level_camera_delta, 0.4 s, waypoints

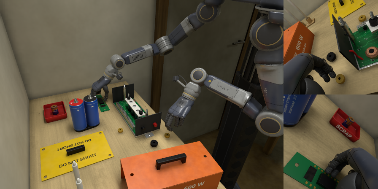R -216 593 917, 0 100 1, -90 0 -44, 33, tips 15 23 125, 23 70 126, 7 70 126, -10 40 66, -21 39 59. L 157 554 668, 0 100 0, 75 0 66, 37, tips 15 -20 124, 23 -73 125, 6 -73 125, -10 -40 66, -22 -39 60. Base. Camera 611, 1 51 86, 100 -3 0

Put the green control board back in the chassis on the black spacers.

R500500500500500500483t500508500i500490500m500490500l500500500 L500500500500500500501t500500500i500500500r500500500l500500500 B500500500
